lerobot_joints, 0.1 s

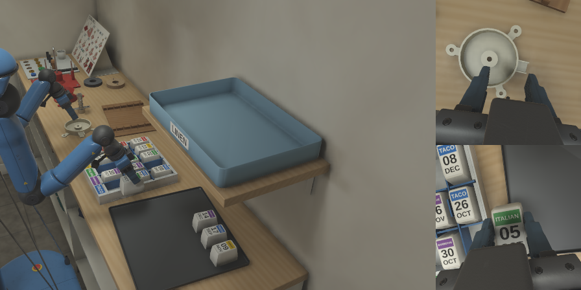R joints 10 -1 133 3 -107 -5, 464 -274 139, 44 -3 -90, -7 -100 0, 46. L joints 30 -7 135 12 -108 -25, 398 350 111, 39 0 -92, 0 -100 0, 55. Torso joints 712. Base. Camera 21 -1544 1141, 45 71 -54, 86 -51 6
{"right_j1.pos": 10.1, "right_j2.pos": -0.7, "right_j3.pos": 133.4, "right_j4.pos": 2.6, "right_j5.pos": -106.9, "right_j6.pos": -4.9, "right_grip.pos": 49, "left_j1.pos": 30.2, "left_j2.pos": -6.8, "left_j3.pos": 134.8, "left_j4.pos": 11.9, "left_j5.pos": -107.6, "left_j6.pos": -24.5, "left_grip.pos": 58, "t1.pos": 711.6, "forward.pos": 0.0, "left.pos": 0.0, "turn_left.pos": 0.0}

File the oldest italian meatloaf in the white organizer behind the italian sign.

{"right_j1.pos": -0.2, "right_j2.pos": -2.5, "right_j3.pos": 135.2, "right_j4.pos": -1.4, "right_j5.pos": -106.8, "right_j6.pos": 2.4, "right_grip.pos": 47, "left_j1.pos": 30.2, "left_j2.pos": -6.9, "left_j3.pos": 134.8, "left_j4.pos": 11.9, "left_j5.pos": -107.6, "left_j6.pos": -24.6, "left_grip.pos": 58, "t1.pos": 711.7, "forward.pos": 0.0, "left.pos": 0.0, "turn_left.pos": 0.0}
